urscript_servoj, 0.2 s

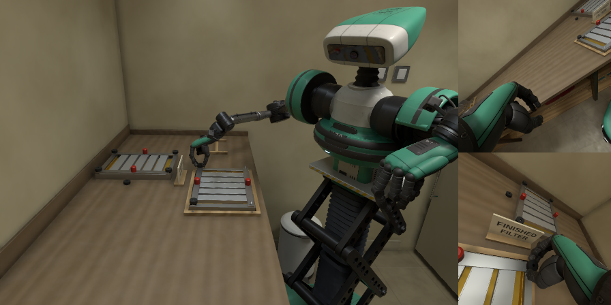R joints -38 56 33 128 28 -79 70, 352 -482 52, 2 1 -100, 62 -78 1, 18, tips 15 29 124, 24 60 125, 6 64 126, -10 41 57, -21 41 52. L joints 70 115 -46 136 114 -62 -2, 327 309 284, -1 0 -100, -88 48 1, 16, tips 15 -31 125, 23 -61 126, 7 -62 126, -10 -40 66, -21 -39 59. Torso joints 302. Base. Camera 844 552 573, -49 -79 -38, -86 52 3
servoj([-0.6647, 0.9803, 0.5780, 2.2265, 0.4874, -1.3807, 1.2134]) # right
rq_move(206) # right
set_thumb([0.015, 0.029, 0.124]) # right
set_index([0.024, 0.060, 0.125]) # right
set_middle([0.006, 0.064, 0.126]) # right
set_ring([-0.010, 0.041, 0.057]) # right
set_little([-0.021, 0.041, 0.052]) # right
servoj([1.2231, 1.9997, -0.7964, 2.3759, 1.9979, -1.0769, -0.0298]) # left
rq_move(214) # left
set_thumb([0.015, -0.031, 0.125]) # left
set_index([0.023, -0.061, 0.126]) # left
set_middle([0.007, -0.062, 0.126]) # left
set_ring([-0.010, -0.040, 0.066]) # left
set_little([-0.021, -0.039, 0.059]) # left
set_torso([0.302])
set_base([0.000, 0.000, 0.0000])

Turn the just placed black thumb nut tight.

servoj([-0.3954, 1.1066, 0.2996, 2.1615, 0.4752, -1.7284, 1.6998]) # right
rq_move(245) # right
set_thumb([0.015, 0.042, 0.120]) # right
set_index([0.023, 0.054, 0.123]) # right
set_middle([0.005, 0.052, 0.121]) # right
set_little([-0.021, 0.041, 0.051]) # right
servoj([1.2258, 2.0031, -0.7995, 2.3737, 2.0026, -1.0764, -0.0361]) # left
rq_move(213) # left
set_little([-0.021, -0.039, 0.058]) # left
set_base([0.000, 0.000, -0.0002])
